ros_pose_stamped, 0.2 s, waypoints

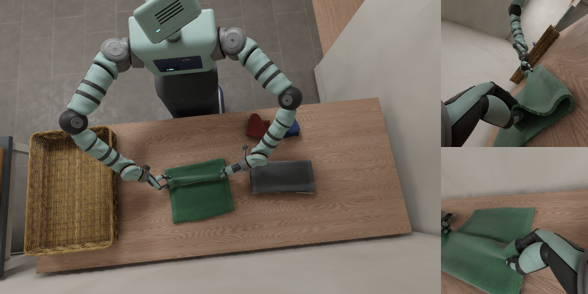R 559 -120 31, -28 76 -58, 94 9 -33, 0, tips 13 35 103, 18 46 105, 3 45 104. L 567 135 39, 25 -47 -84, -24 81 -53, 0, tips 14 -35 103, 17 -48 105, 3 -46 104. Base. Camera 659 128 1186, -20 1 -98, 10 99 -1
right_pose: {position: {x: 0.5587, y: -0.1202, z: 0.0312}, orientation: {x: -0.649, y: -0.609, z: -0.180, w: 0.420}}
right_gripper: {position: 0.0000}
right_thumb: {thumb_x: 0.0133, thumb_y: 0.0354, thumb_z: 0.1031}
right_index: {index_x: 0.0180, index_y: 0.0462, index_z: 0.1049}
right_middle: {middle_x: 0.0033, middle_y: 0.0452, middle_z: 0.1038}
left_pose: {position: {x: 0.5671, y: 0.1351, z: 0.0386}, orientation: {x: -0.155, y: 0.947, z: -0.265, w: 0.091}}
left_gripper: {position: 0.0000}
left_thumb: {thumb_x: 0.0140, thumb_y: -0.0351, thumb_z: 0.1028}
left_index: {index_x: 0.0166, index_y: -0.0484, index_z: 0.1049}
left_middle: {middle_x: 0.0035, middle_y: -0.0459, middle_z: 0.1037}
base: {forward: 0.0000, left: 0.0000, turn_left: 0.000}

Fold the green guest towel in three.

right_pose: {position: {x: 0.5584, y: -0.1193, z: 0.0284}, orientation: {x: -0.655, y: -0.594, z: -0.157, w: 0.440}}
right_thumb: {thumb_x: 0.0149, thumb_y: 0.0507, thumb_z: 0.0963}
right_index: {index_x: 0.0168, index_y: 0.0345, index_z: 0.0999}
right_middle: {middle_x: 0.0036, middle_y: 0.0419, middle_z: 0.1022}
left_pose: {position: {x: 0.5676, y: 0.1351, z: 0.0356}, orientation: {x: -0.171, y: 0.939, z: -0.258, w: 0.150}}
left_thumb: {thumb_x: 0.0149, thumb_y: -0.0489, thumb_z: 0.0968}
left_index: {index_x: 0.0173, index_y: -0.0373, index_z: 0.1006}
left_middle: {middle_x: 0.0037, middle_y: -0.0428, middle_z: 0.1023}
base: {forward: 0.0000, left: -0.0002, turn_left: 0.000}
